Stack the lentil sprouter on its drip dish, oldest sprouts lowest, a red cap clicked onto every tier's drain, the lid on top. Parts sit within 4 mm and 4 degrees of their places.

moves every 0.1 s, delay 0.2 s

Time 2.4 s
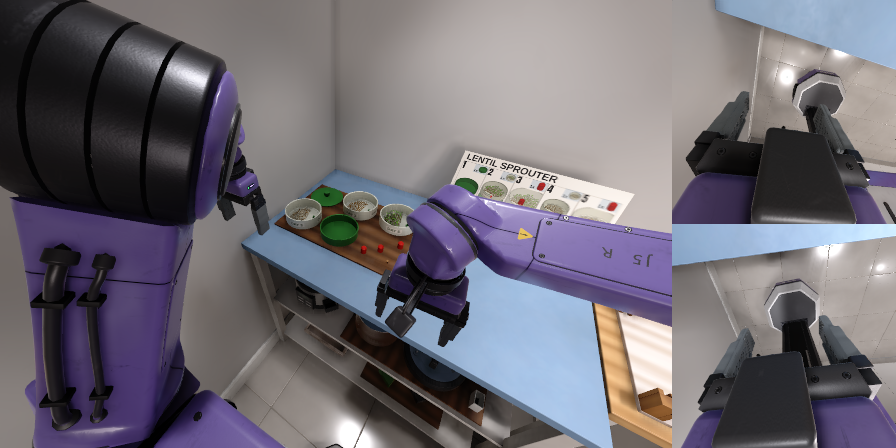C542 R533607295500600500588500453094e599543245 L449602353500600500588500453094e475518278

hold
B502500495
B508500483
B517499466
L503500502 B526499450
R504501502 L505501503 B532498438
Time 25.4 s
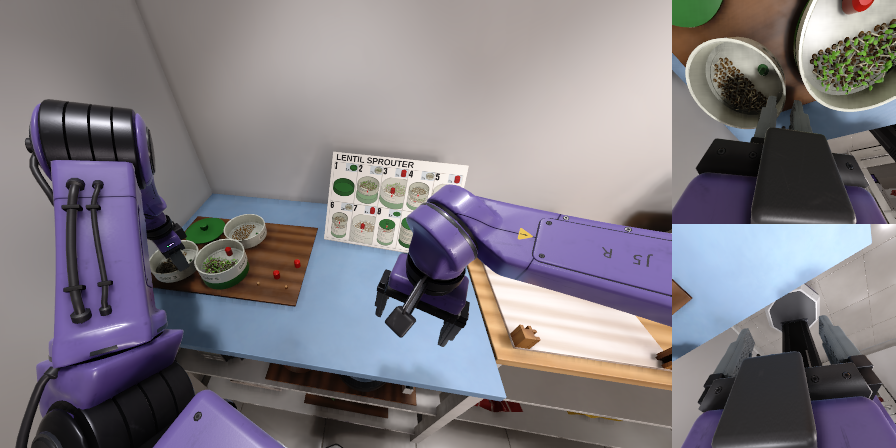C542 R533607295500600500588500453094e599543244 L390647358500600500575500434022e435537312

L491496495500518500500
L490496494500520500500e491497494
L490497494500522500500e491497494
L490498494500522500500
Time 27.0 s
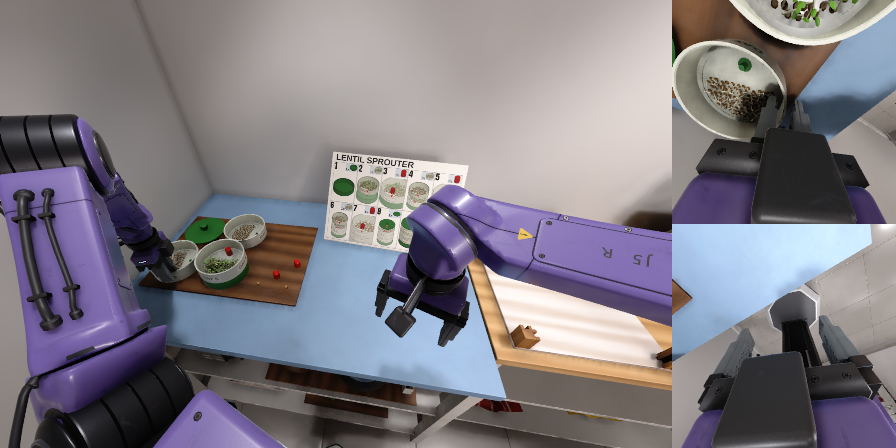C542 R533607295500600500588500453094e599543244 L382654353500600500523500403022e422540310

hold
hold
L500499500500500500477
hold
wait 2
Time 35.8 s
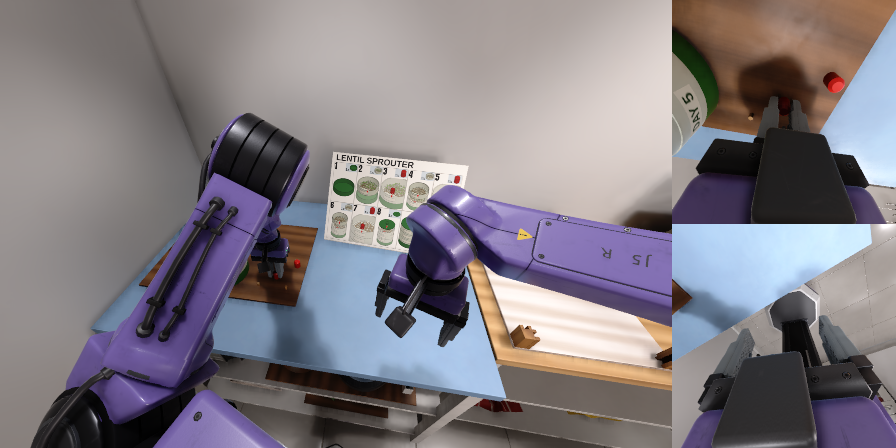C542 R533607295500600500588500453094e599543245 L456658359500600500600500492018e481540308

L496455502e504480478
L491445503e499477476
L482441506e493477479
L473443510e487480486
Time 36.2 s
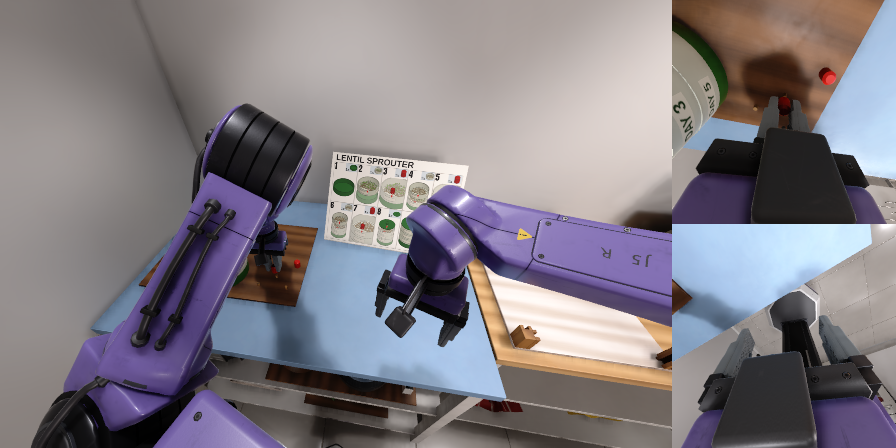C542 R533607295500600500588500453094e599543245 L456649359500600501600500492018e482537304

L462452515e480486497
L453461518e474491506
L445473521e469498515
L441482523e465503521
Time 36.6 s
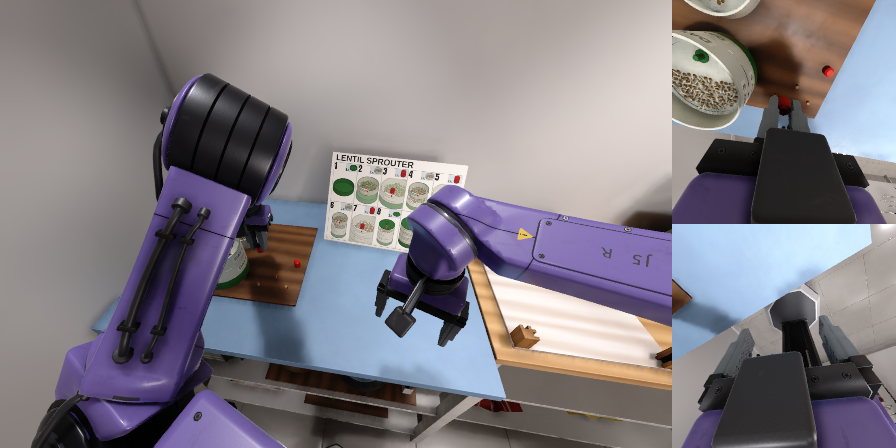C542 R533607295500600500588500453094e599543245 L445629364500600500600500492018e476529300

L441493523e464509525
L444503522
L458513516
L474519510
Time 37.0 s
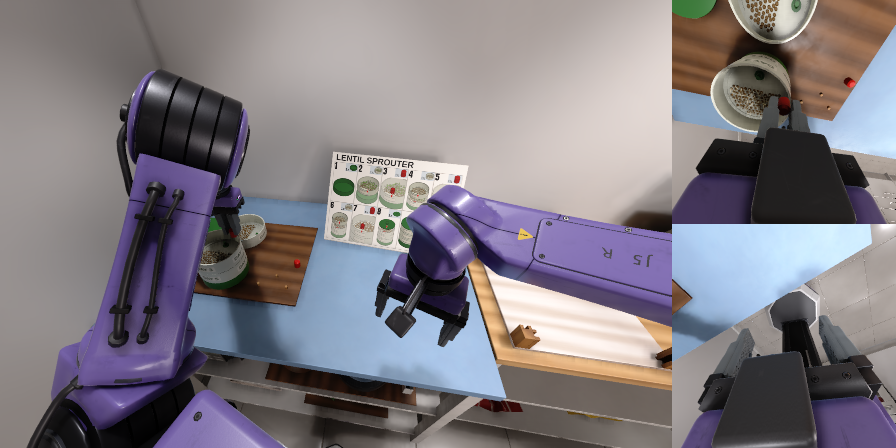C542 R533607295500600500588500453094e599543245 L425624371501600500600499492018e464531307

L489516504
hold
hold
hold
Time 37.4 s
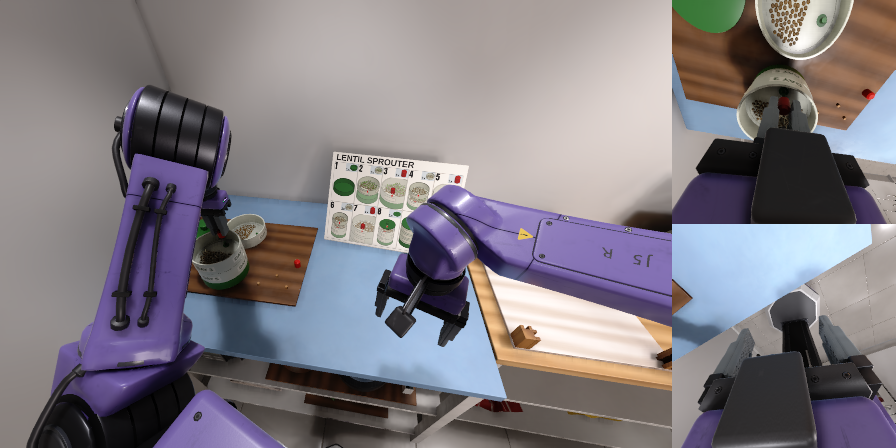C542 R533607295500600500588500453094e599543244 L418630374500600500600500492018e459534312

L500500500
hold
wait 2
L500505500
L500511500
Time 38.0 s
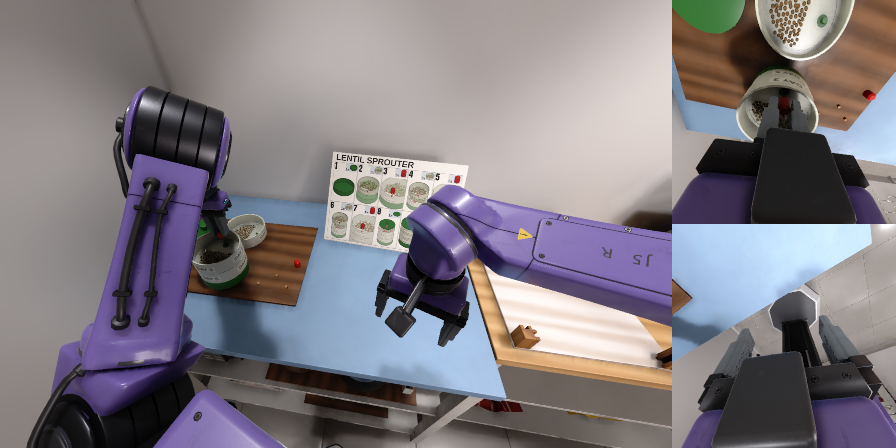C542 R533607295500600500588500453094e599543244 L418630374500600500600500492018e459535312

L499515500
L500515500
L500514500
L500512500
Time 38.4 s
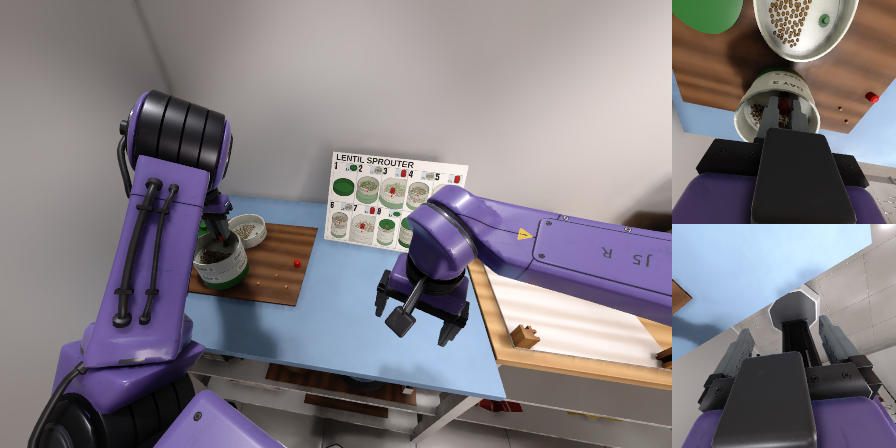C542 R533607295500600500588500453094e599543244 L418634374500600500600500492018e458536313

L500511500
L500511500
L500511500
L500510500
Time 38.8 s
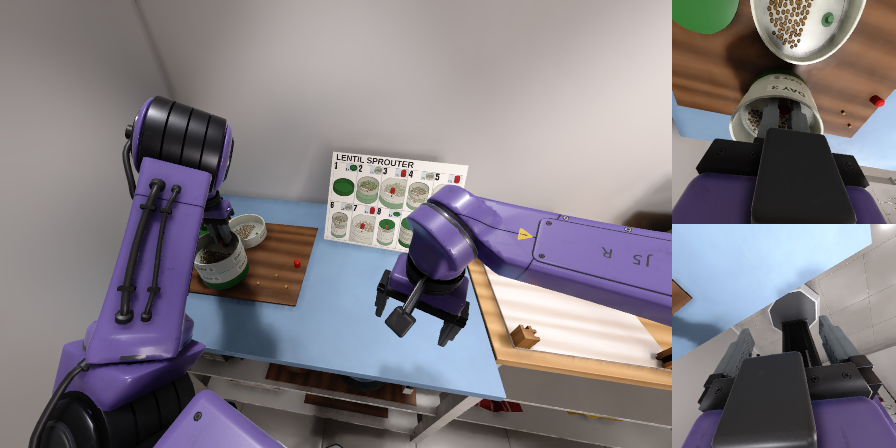C542 R533607295500600500588500453094e599543245 L418637374500600500600500492018e458537314

L500509500
hold
hold
hold
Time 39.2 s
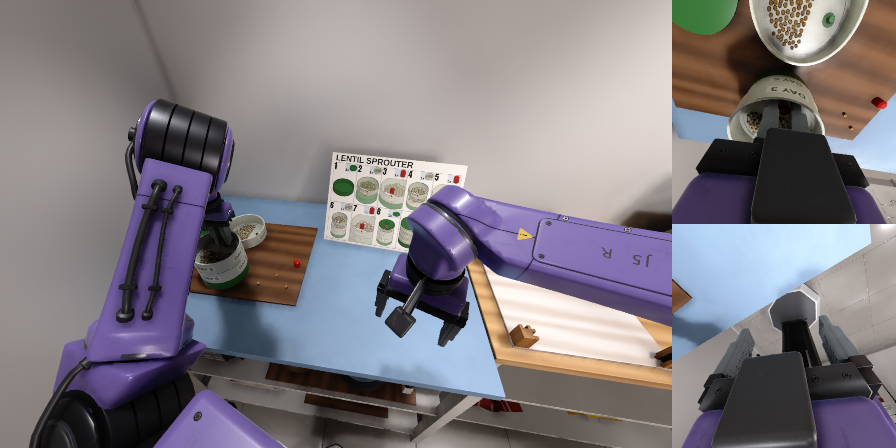C542 R532607295500600500588500453094e599543245 L418639375500600501600500492018e457539316

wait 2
L500502500
L500497500
hold
L500496500
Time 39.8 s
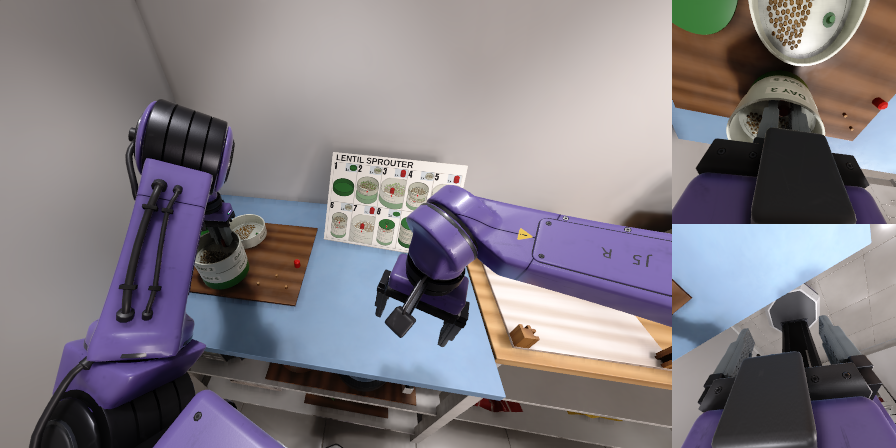C542 R533607295500600500588500453094e599543245 L418639375500600501600500492018e457538316

L500497499e504500500
hold
hold
hold
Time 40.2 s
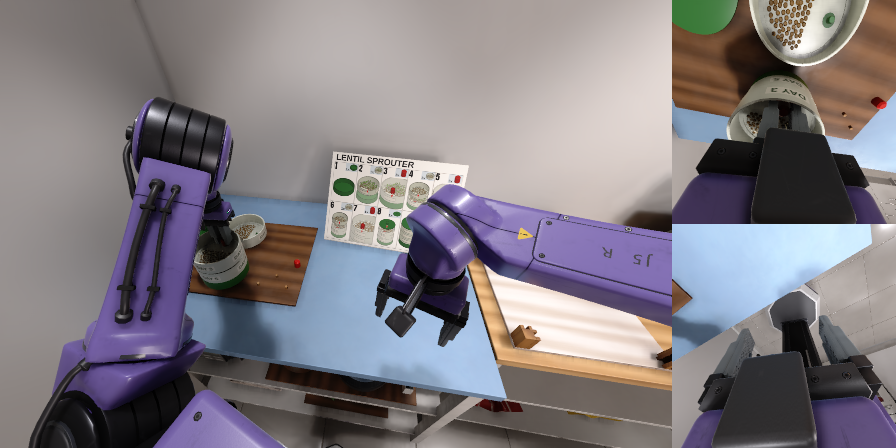C542 R533607295500600500588500453094e599543245 L418638374500600500600500492018e458538315

hold
hold
hold
hold
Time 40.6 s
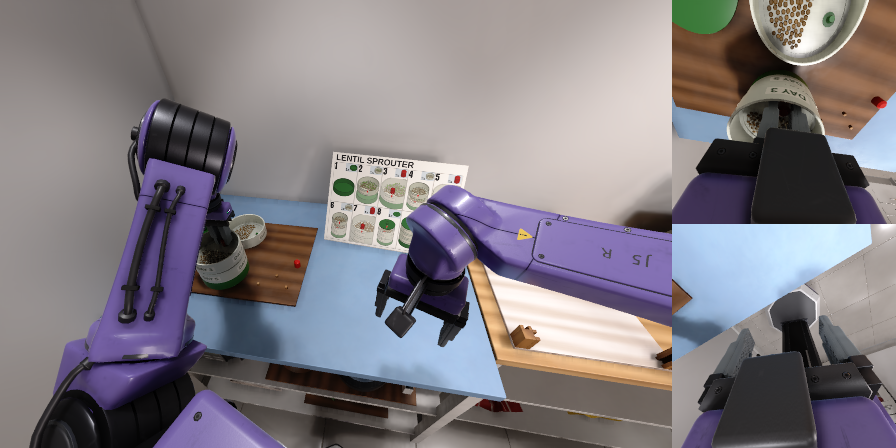C542 R533607295500600500588500453094e599543245 L418638374500600500600500492018e458538315

L500500500
L501501500500499500500
L501502500
L501502500500499500510
L500501500500500500508
hold
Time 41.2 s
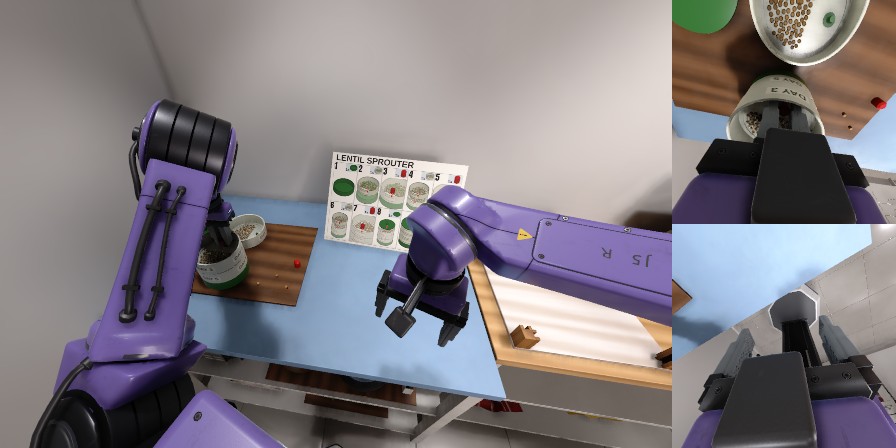C542 R533607295500600500588500453094e599543245 L418639374500600500600500492028e458539315

hold
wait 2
L500487499
L502473501
L509460511
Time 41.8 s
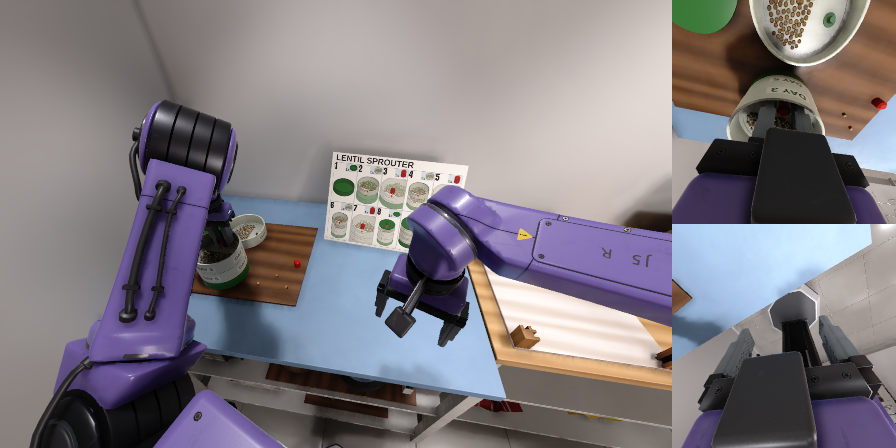C542 R533607295500600500588500453094e599543245 L418639374500600500600500492026e458538315

L517458522500500500497
L528473536
L535493546e506522516
L538515550e505536525
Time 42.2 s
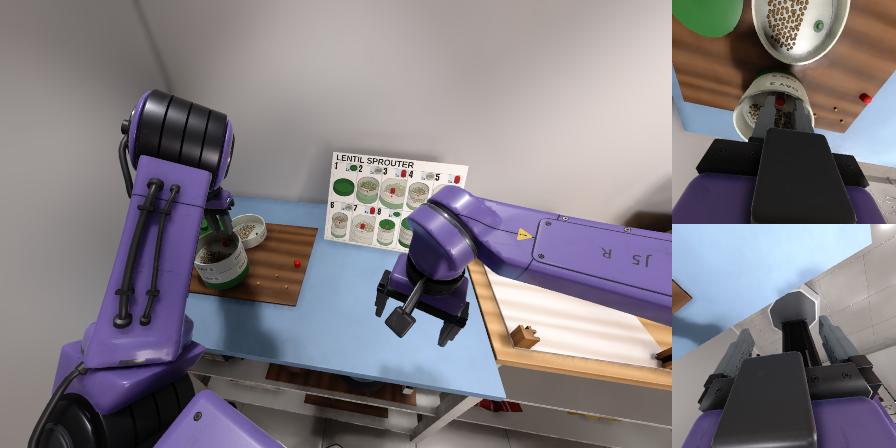C542 R533607295500600500588500453094e599543245 L422627379500600500600500492023e460536313

L536528550500501500500e503544528
L531540542e500547527
L525547533e498547525
L516547520e498539518
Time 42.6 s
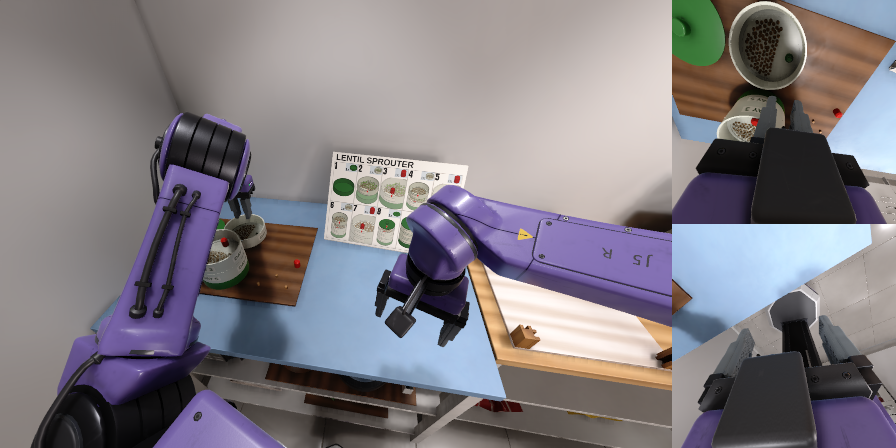C542 R533607295500600500588500453094e599543244 L434630394499600499600501492023e461549321

L509539511e500529512
L503525504
hold
L500503500
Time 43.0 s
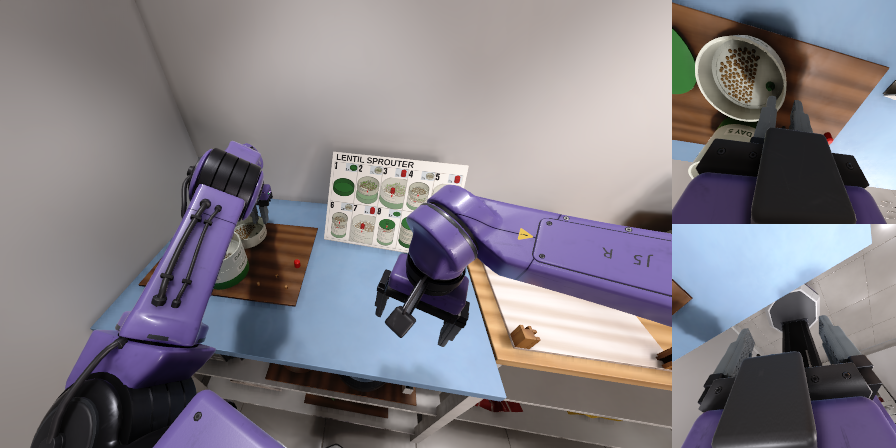C542 R533607295500600500588500453094e599543244 L439645401499600499600500492023e461560326

hold
hold
hold
L499510500
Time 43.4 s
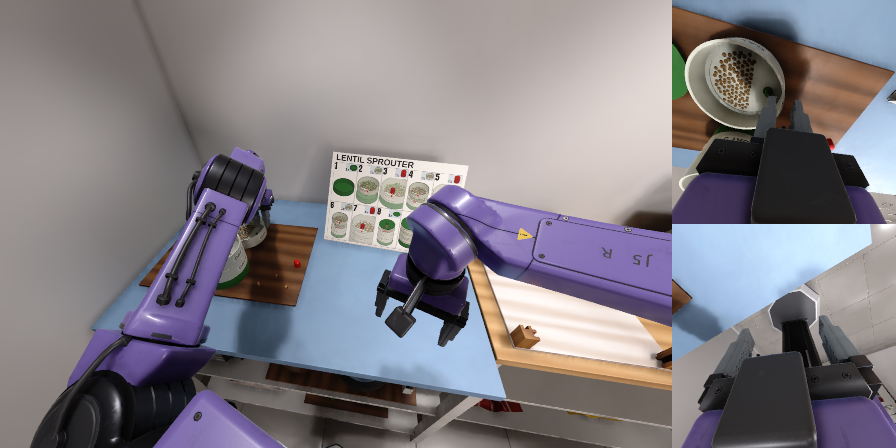C542 R533607295500600500588500453094e599543245 L439647402500600500600500491023e461561326

L499519500
L499525500
L500522500
L500514500
hold
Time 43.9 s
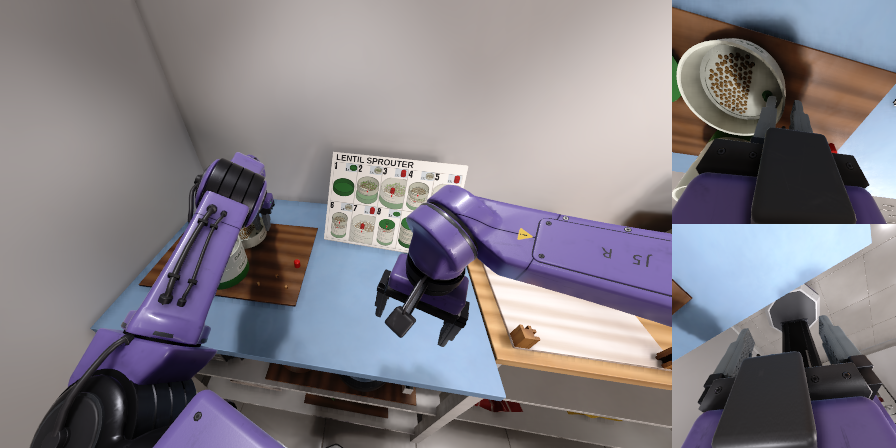C542 R533607295500600500588500453094e599543245 L439652402500600500600500492023e460564328

hold
hold
L500500500500500499477
hold
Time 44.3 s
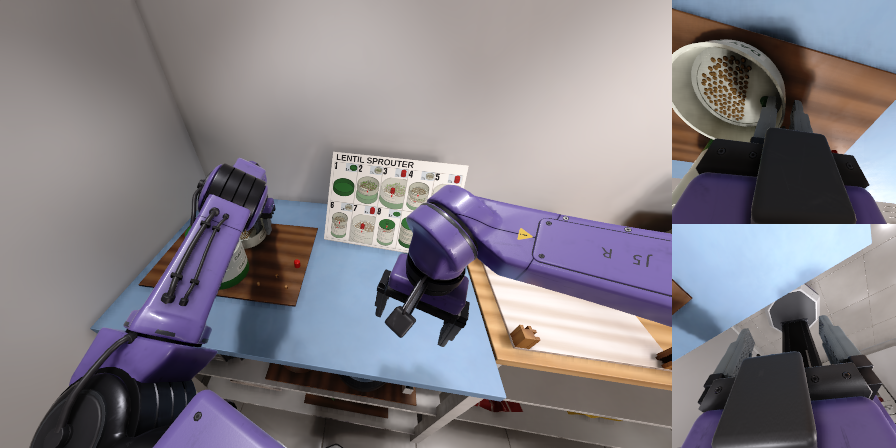C542 R533607295500600500588500453094e599543245 L439655402500600500600500491023e460565328

hold
hold
hold
hold
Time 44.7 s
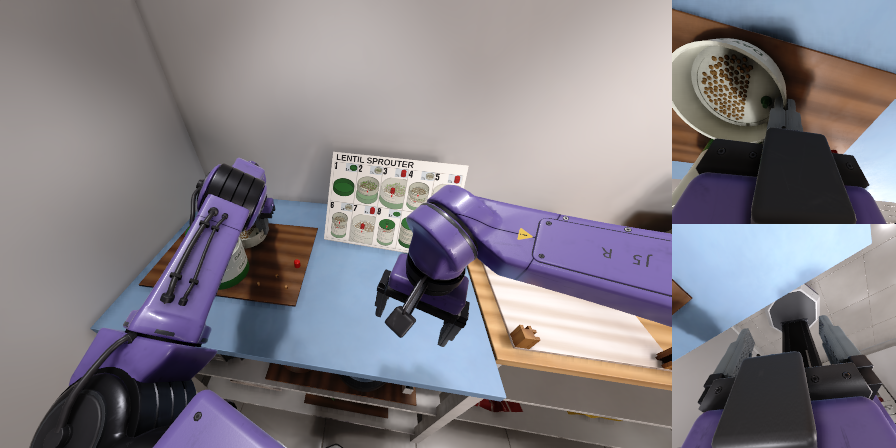C542 R533607295500600500588500453094e599543245 L439655402500600500600500491004e460565328

L500485500
L500469499500499500500
L499449499500498500500
L498437497500496501500
L496430496500492501500e502465486
L494429494500488501500e501466485
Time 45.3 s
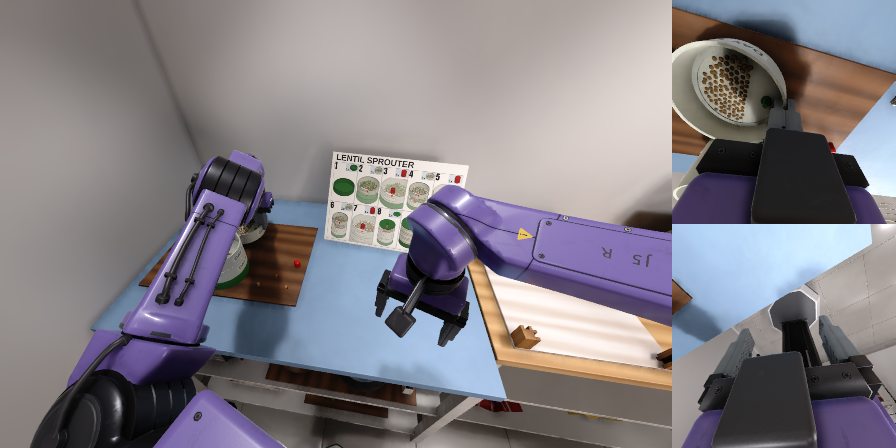C542 R533607295500600500588500453094e599543244 L439645401501600500600499493004e460557325

L492435491499483500500e500470485
L490444490499479500500
L489457488499477500500
L489469488500476500500
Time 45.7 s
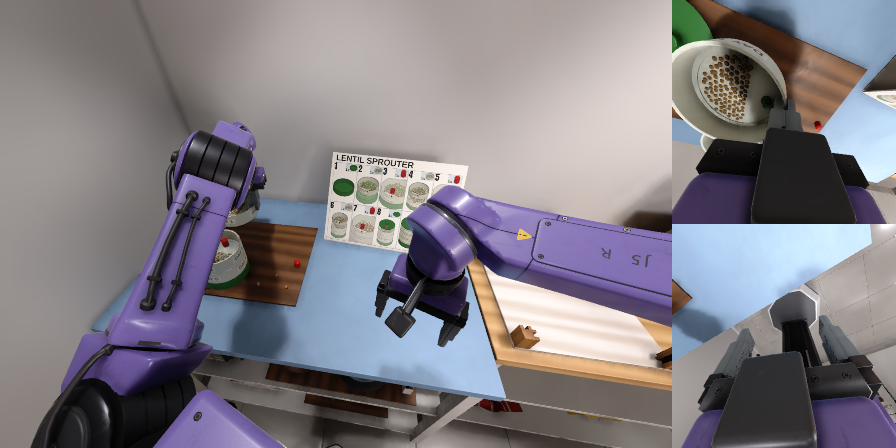C542 R533607295500600500588500453094e599543245 L437622400500600500600500508004e460546320

L489479488500475500500
L489486489500475500500
L488492489500475500500
L488497489500476500500
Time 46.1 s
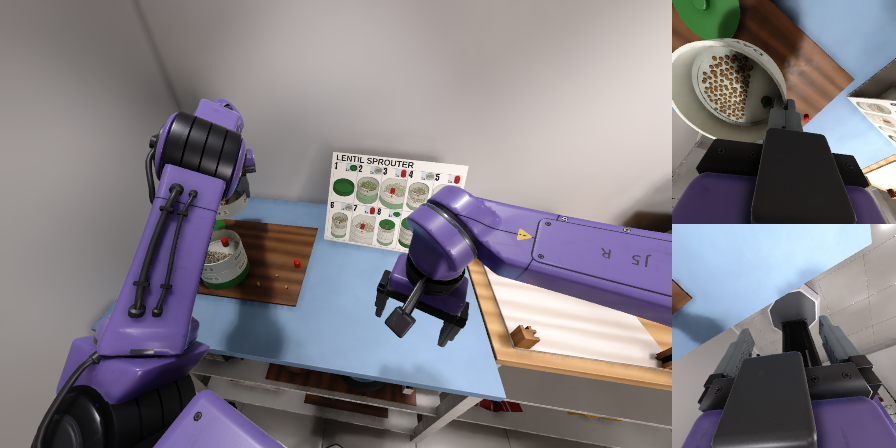C542 R533607295500600500588500453094e599543245 L433612396501600501594499535004e459541317

L488500488500476500500
L489503488499476501500e506498497
L489504488499475501500e507500498
L489505489499475501500e507501499
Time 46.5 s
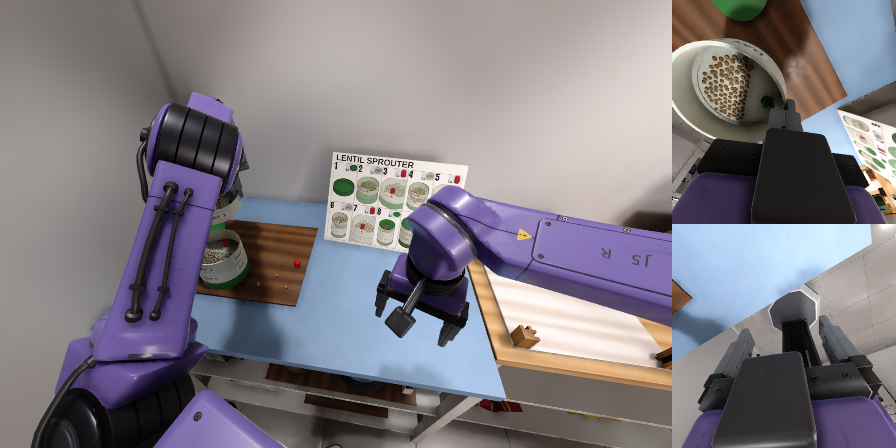C542 R533607295500600500588500453094e599543245 L429611392501600501580499560004e460539315

L489506489500475500500
L488507488500476500500
L488507488500476500500
L488507488500476500500
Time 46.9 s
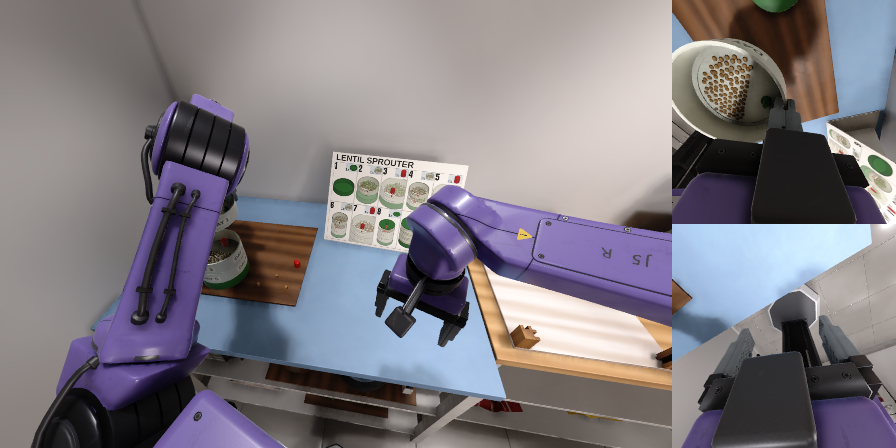C542 R533607295500600500588500453094e599543244 L425613388500600500559500581004e462539315

L489507489500475500500
L489508489500475501500
L489509489500476501500
L489511489500477500500e505504502
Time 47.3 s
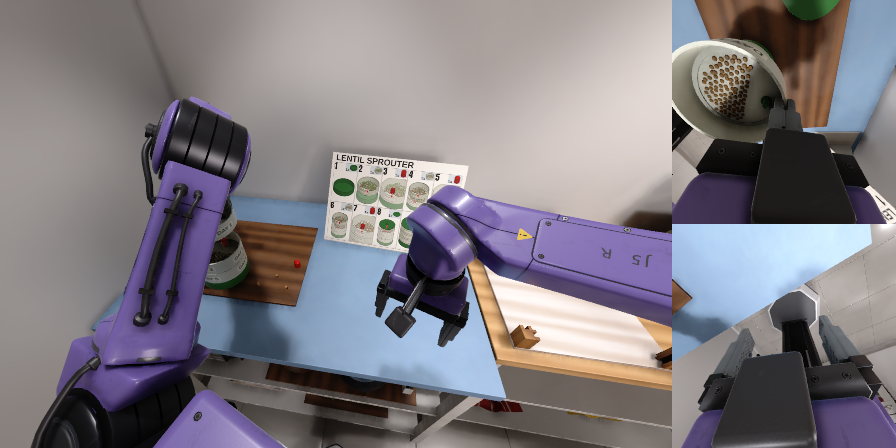C542 R533607295500600500588500453094e599543245 L421615385500600501533499594004e463538314

L491513491500481500500
L493513492499485500500
L496509495
hold
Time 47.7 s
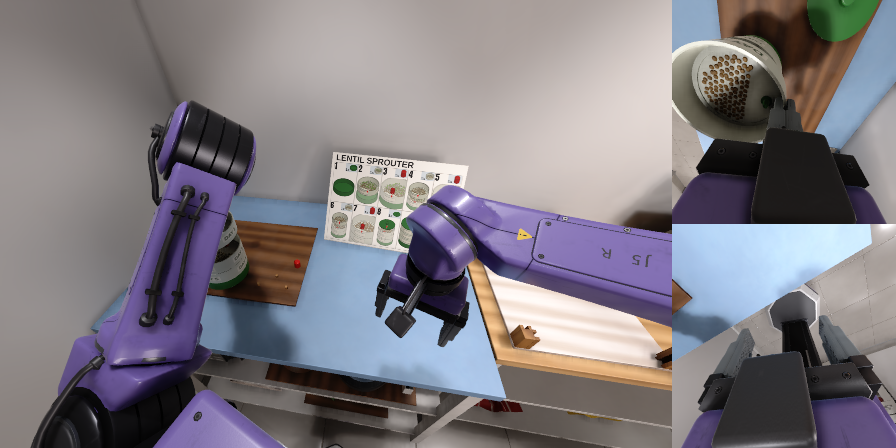C542 R533607295500600500588500453094e599543245 L418619382500600501510499599004e464539315

L500501499500499500500
hold
hold
hold
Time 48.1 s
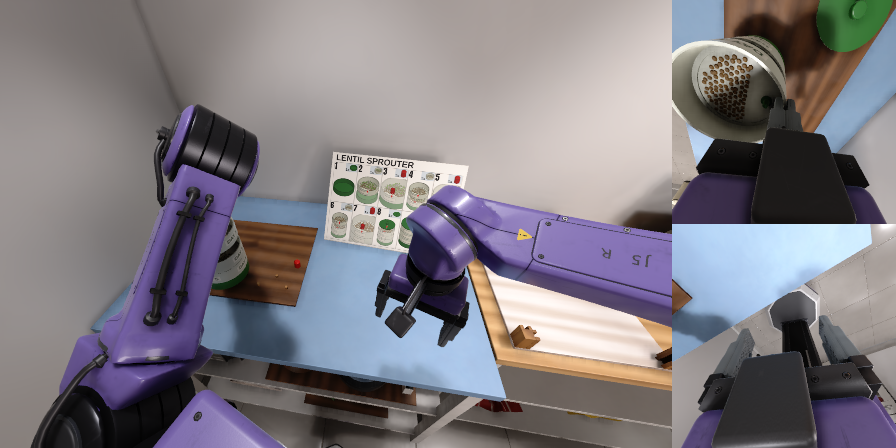C542 R533607295500600500588500453094e599543245 L417621380500600500503500600004e464540315

L500506500500499500500
L500512499
L500516499
L500514499500499500500
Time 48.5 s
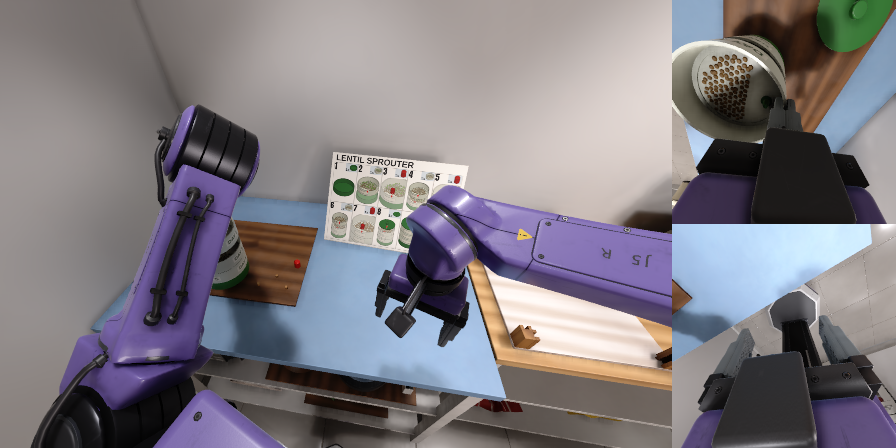C542 R533607295500600500588500453094e599543245 L417622380500600500502500600004e464540315

L500511499
L500509499
hold
hold
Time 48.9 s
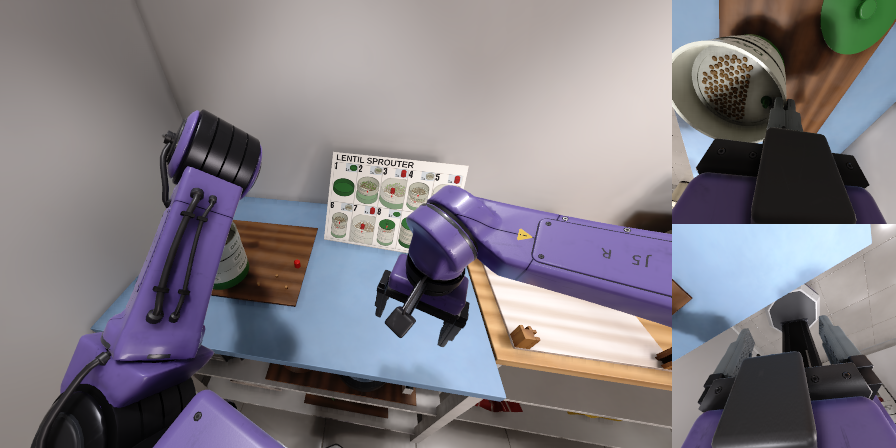C542 R533607295500600500588500453094e599543244 L417627380500600501501499600004e464542316

L500501500
hold
hold
L500501500501500500512
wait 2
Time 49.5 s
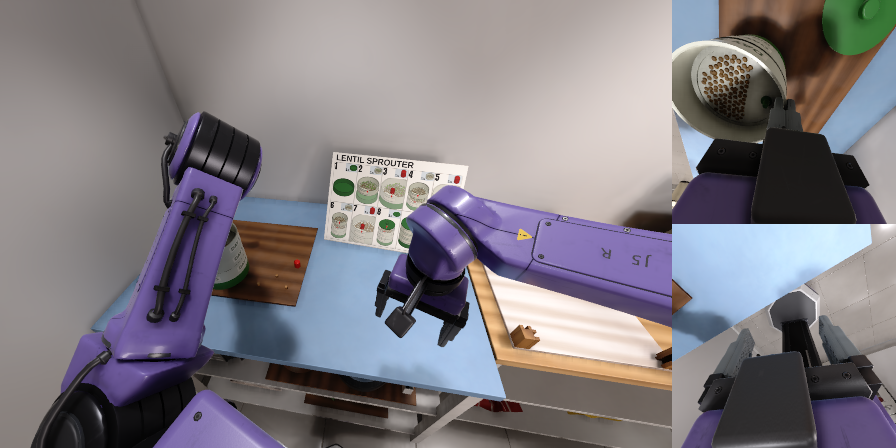C542 R533607295500600500588500453094e599543245 L417628380500600500501500600004e464543317

hold
hold
L500499500
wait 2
L500487500
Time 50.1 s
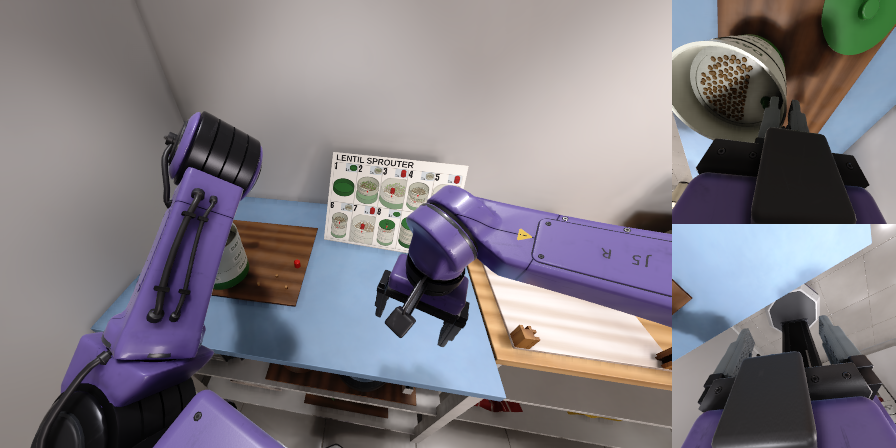C542 R533607295500600500588500453094e599543245 L417628380500600501501499600016e464543317

L503474500500501500503
L514462497500506500500
L528462494500512500500e517483481
L542473491499518500500
L550489490499521500505
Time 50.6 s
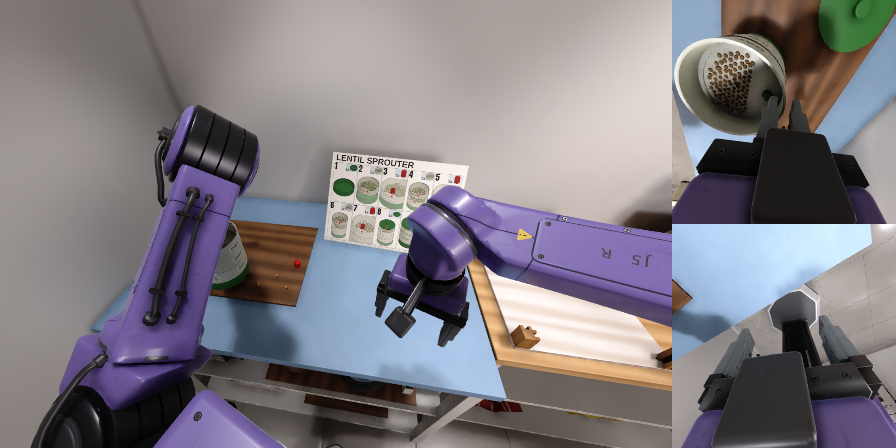C542 R533607295500600500588500453094e599543244 L418622380500600501503499600019e465539314

L553503490499523500500
L554512490499523500504
L553515490500523500500e529500484
L554518489500523500503e529503484
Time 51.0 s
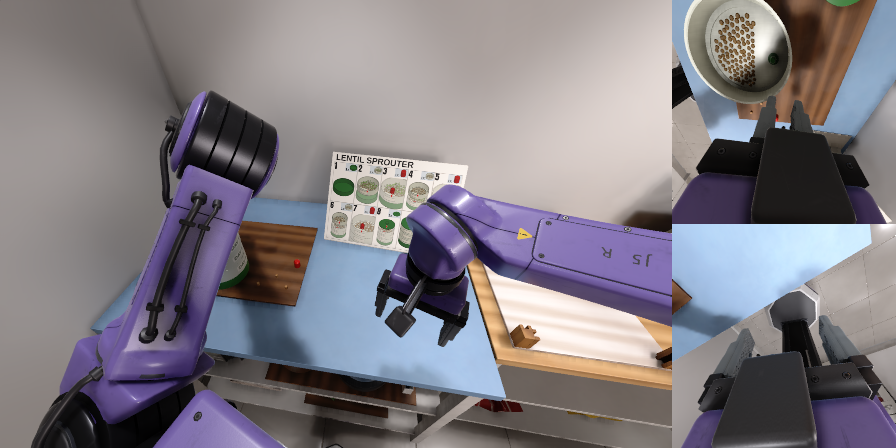C542 R533607295500600500588500453094e599543245 L435616377500600501528499596028e476535306

L554524489500523500500e523502486
L553530489499523500500e512499489
L549539490499521500500e503498496
L544546491499519499503e501503503
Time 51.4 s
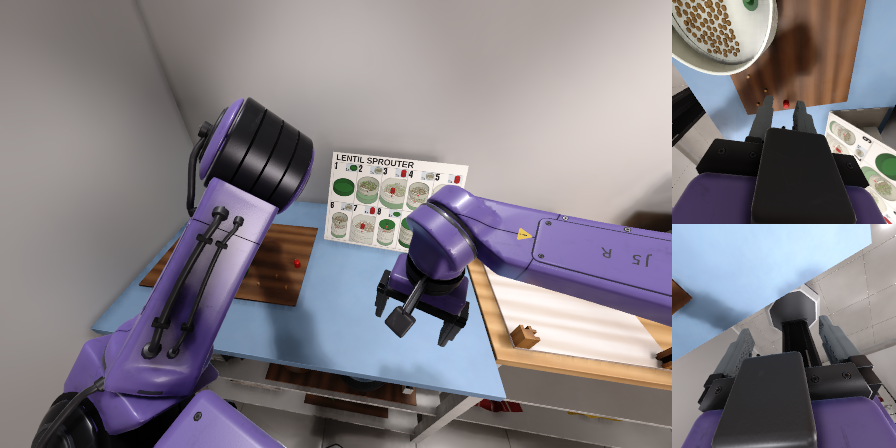C542 R533607295500600500588500453094e599543245 L454622373499600501553500585031e484535301

L535553494500515499500e503511510
L526556495500511499500
L515550497500507500500
L508540498
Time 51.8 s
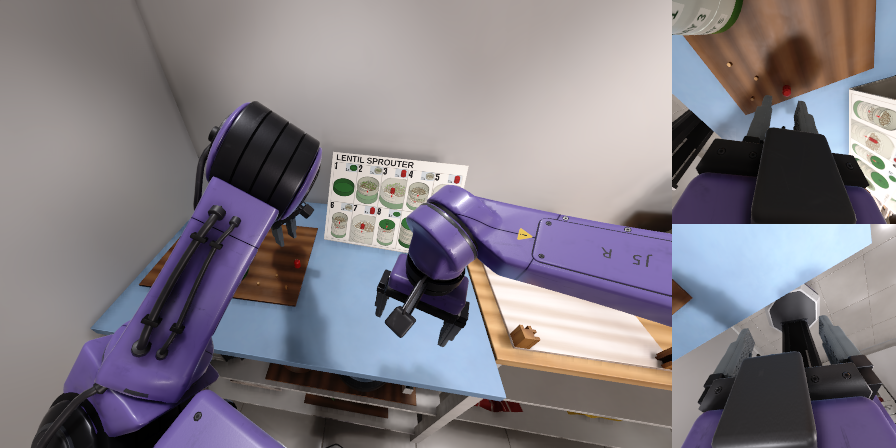C542 R533607295500600500588500453094e599543245 L468638371500600500570500572034e485538303

L502524499
L501511499
L500502500
hold
